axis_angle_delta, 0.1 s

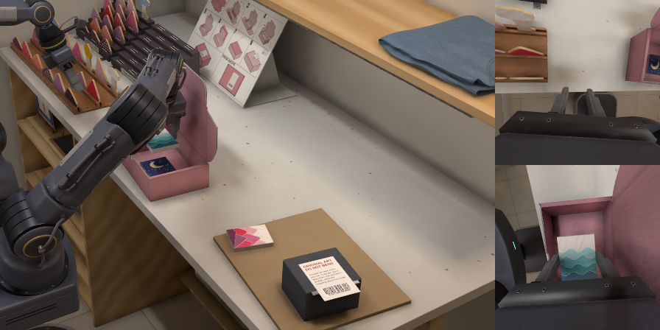R 453 6 103, 2 26 -97, 100 -8 0, 69. L 364 331 131, 30 -14 -94, -6 -99 12, 34. Base. Camera -262 -1525 1043, 46 72 -52, 85 -53 2

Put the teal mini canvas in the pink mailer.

right position: 0.1 -0.2 -2.3; rotation: 0.38 -0.21 -0.90 0.1; gripper: 6.7
left position: 0.0 0.0 0.0
base: 0.0 0.0 0.0
